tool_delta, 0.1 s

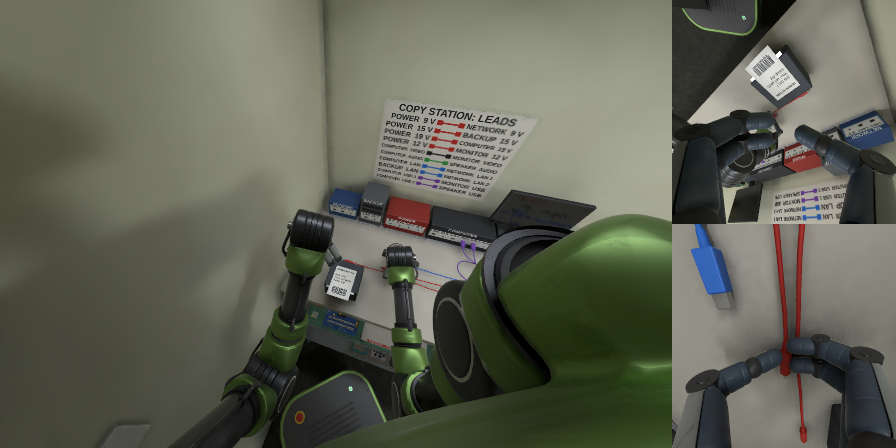R 211 810 434, -2 100 5, -33 4 -94, 5, tips 0 -10 129, 12 11 129, -12 12 130. L -17 556 361, 27 96 13, -44 0 90, 20, tips 0 19 129, 12 -18 130, -12 -18 130. Base. Head -24 50. Camera 1661, 0 77 64, 100 0 0

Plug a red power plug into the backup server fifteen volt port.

R500500503500500500495t500505498i500497500m500496499 L500500500t500500500i500499500m500500500 B500500500
